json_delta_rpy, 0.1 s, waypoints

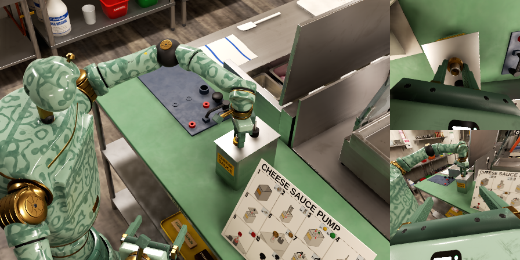R 436 -249 351, 17 97 -19, 98 -16 11, 110. L 594 229 183, 0 0 -100, -36 93 0, 34. Base. Camera 641 -960 1450, -11 69 -72, 99 15 -1

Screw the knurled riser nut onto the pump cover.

{"right": {"position": {"x": -0.6, "y": 0.5, "z": 0.0}}, "left": {"position": {"x": -0.6, "y": 0.5, "z": -1.8}, "rotation": {"roll": 0.9, "pitch": -0.1, "yaw": 33.4}, "grip": 0.42}, "base": {"forward": 0.0, "left": -0.1, "turn_left": 0.0}}
